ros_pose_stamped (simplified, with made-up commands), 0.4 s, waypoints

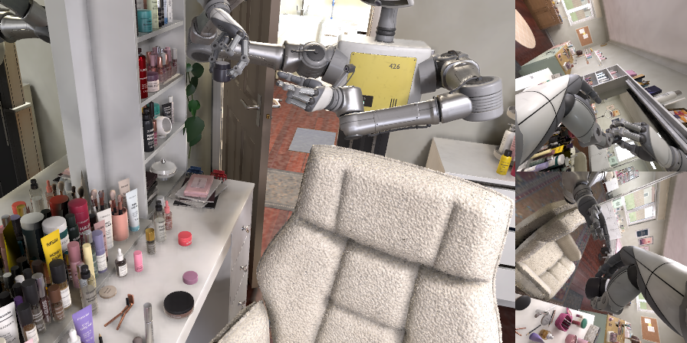R 573 -438 635, 56 -17 -81, 31 95 1, 38, tips 14 22 134, 26 75 135, 7 77 136, -12 46 60. L 562 -291 624, 10 -93 34, -100 -8 6, 46, tips 12 -8 133, 16 -94 136, 7 -47 80, -11 -44 71. Camera 1656 -189 921, -88 -12 -45, -16 98 6
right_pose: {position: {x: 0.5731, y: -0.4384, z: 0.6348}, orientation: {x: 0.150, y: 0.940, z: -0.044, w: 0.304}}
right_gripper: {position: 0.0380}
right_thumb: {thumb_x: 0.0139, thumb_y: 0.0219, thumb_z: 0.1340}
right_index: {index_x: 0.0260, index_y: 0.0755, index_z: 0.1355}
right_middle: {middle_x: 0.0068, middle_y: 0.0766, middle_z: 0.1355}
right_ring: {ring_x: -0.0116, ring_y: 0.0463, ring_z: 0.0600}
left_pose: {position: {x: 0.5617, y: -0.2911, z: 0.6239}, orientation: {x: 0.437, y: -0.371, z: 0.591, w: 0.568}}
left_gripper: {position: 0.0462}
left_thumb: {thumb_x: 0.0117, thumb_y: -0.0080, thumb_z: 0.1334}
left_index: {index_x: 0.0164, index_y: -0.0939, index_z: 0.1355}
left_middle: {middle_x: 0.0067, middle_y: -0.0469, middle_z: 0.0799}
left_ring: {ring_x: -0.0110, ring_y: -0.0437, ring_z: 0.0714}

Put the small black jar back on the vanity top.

right_pose: {position: {x: 0.5730, y: -0.4944, z: 0.5586}, orientation: {x: 0.202, y: 0.929, z: -0.063, w: 0.303}}
right_gripper: {position: 0.0237}
right_thumb: {thumb_x: 0.0159, thumb_y: 0.0510, thumb_z: 0.1259}
right_index: {index_x: 0.0243, index_y: 0.0615, index_z: 0.1323}
right_middle: {middle_x: 0.0058, middle_y: 0.0607, middle_z: 0.1295}
right_ring: {ring_x: -0.0116, ring_y: 0.0464, ring_z: 0.0599}
left_pose: {position: {x: 0.5610, y: -0.2916, z: 0.6238}, orientation: {x: 0.435, y: -0.370, z: 0.590, w: 0.570}}
left_gripper: {position: 0.0465}
left_thumb: {thumb_x: 0.0119, thumb_y: -0.0077, thumb_z: 0.1334}
left_index: {index_x: 0.0163, index_y: -0.0927, index_z: 0.1354}
left_middle: {middle_x: 0.0067, middle_y: -0.0470, middle_z: 0.0797}
left_ring: {ring_x: -0.0110, ring_y: -0.0435, ring_z: 0.0710}
